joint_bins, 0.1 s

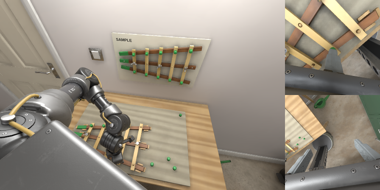R joints -29 140 46 109 -77 41 146, 453 -359 539, 0 0 -100, 0 -100 0, 110. L joints 63 40 -122 132 -63 -47 -44, 238 269 62, 0 0 -100, -64 -77 0, 0. Torso joints 925. Base. Head 33 47. Camera 117 43 781, 58 37 -73, 54 -84 0

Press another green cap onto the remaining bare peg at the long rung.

127 129 128 127 128 128 128 255 127 129 129 126 130 128 124 0 128 128 128 128 128 128
